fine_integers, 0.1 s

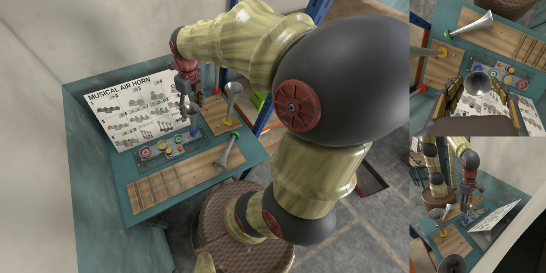R 482 37 223, 0 0 -100, -45 90 0, 76. Camera 37 166 772, 47 -20 -86, -39 -92 0
48223,3699,22315,-7186,30560,-27,7571

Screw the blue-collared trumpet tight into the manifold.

48212,3732,22296,-14369,27922,-24,7573
